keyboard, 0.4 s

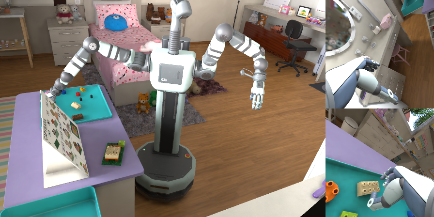R -648 863 1316, -4 100 1, -97 -4 23, 25, tips 14 13 91, 13 65 92, 6 36 62, -8 34 55. L 516 647 1132, 0 100 0, 14 0 99, 81, tips 13 10 103, 18 -89 104, 3 -90 105, -11 -90 102. Base. Camera 1688, 3 53 85, 100 -6 0

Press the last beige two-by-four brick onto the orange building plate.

R> d1 s1 x1
